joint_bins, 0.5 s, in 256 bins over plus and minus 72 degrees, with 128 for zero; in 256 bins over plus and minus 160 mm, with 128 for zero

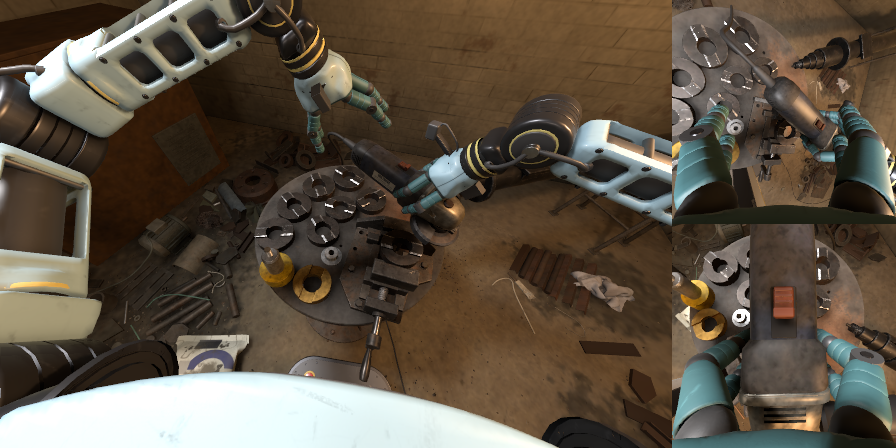R joints 96 57 -88 119 -88 63 -82, 483 -102 994, 31 44 -84, 82 -57 0, 55, tips 19 -36 130, 19 36 131, -19 41 131, -19 -41 131. L joints 102 38 -76 100 -84 79 -17, 518 44 1105, 32 -40 -86, 7 -89 44, 112, tips 19 66 131, 19 -66 131, -19 -66 131, -19 66 131. Torso joints 648. Base. Head 9 54. Camera 129 10 1338, 58 9 -81, 15 -99 0

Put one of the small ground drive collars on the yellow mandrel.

126 107 124 93 127 136 128 91 128 128 128 128 128 128 128 128 128 128 128 128 128 128 128 128 128 128 128 229 128 124 128 128 133 129 128 135 129 128 123 129 128 128 128 128 128 128
